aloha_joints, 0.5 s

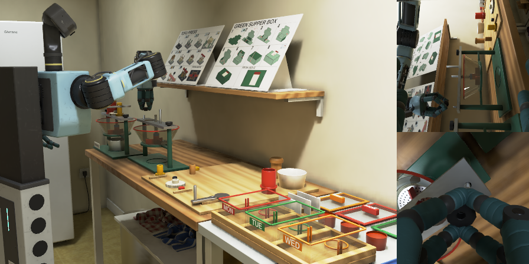R joints 109 4 -96 63 -71 95 -153, 513 15 244, -1 -1 -100, 85 52 -1, 0, tips 21 -1 129, 19 6 132, -19 1 129, -19 -6 131. L joints 72 129 -128 130 -13 76 40, 164 237 154, 21 -98 3, 3 -3 -100, 112, tips 19 66 131, 19 -66 131, -19 -66 131, -19 66 131. Torso joints 717. Base. Camera -824 -1454 448, 75 65 -16, 65 -76 -1
[1.251, 2.259, -2.243, 2.277, -0.227, 1.328, 0.690, 1.00, 0.019, 0.066, 0.131, 0.019, -0.066, 0.131, -0.019, -0.066, 0.131, -0.019, 0.066, 0.131, 1.897, 0.076, -1.670, 1.099, -1.247, 1.662, -2.668, 0.00, 0.021, -0.001, 0.129, 0.019, 0.006, 0.132, -0.019, 0.001, 0.129, -0.019, -0.006, 0.131, 0.717, 0.000, 0.000, 0.000]

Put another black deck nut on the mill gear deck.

[1.250, 2.260, -2.242, 2.278, -0.227, 1.328, 0.691, 1.00, 0.019, 0.066, 0.131, 0.019, -0.066, 0.131, -0.019, -0.066, 0.131, -0.019, 0.066, 0.131, 1.873, 0.036, -1.671, 1.074, -1.265, 1.640, -2.729, 0.00, 0.019, 0.009, 0.123, 0.019, -0.019, 0.117, -0.019, -0.014, 0.119, -0.019, 0.015, 0.119, 0.717, 0.000, 0.000, 0.000]
